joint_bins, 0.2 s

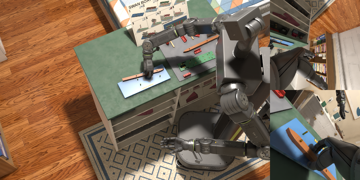R joints 32 34 -51 59 94 -65 -117, 476 -209 37, 21 9 -97, -35 94 1, 35, tips 13 16 104, 20 63 105, 5 63 105, -8 34 55, -18 33 50. L joints -50 24 8 123 -104 -8 -11, 343 345 218, 88 38 28, -45 52 72, 81, tips 13 10 103, 18 -89 104, 3 -90 105, -11 -90 102, -24 -88 86. Torso joints 914. Base. Camera 423 824 1866, 6 -44 -90, -100 -8 -3

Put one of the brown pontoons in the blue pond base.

128 128 128 127 128 128 128 110 128 128 128 128 128 128 128 128 128 128 128 128 128 128 128 128 128 128 128 128 128 128 255 128 128 128 128 128 128 128 128 128 128 128 128 128 128 128 128 128 128 128
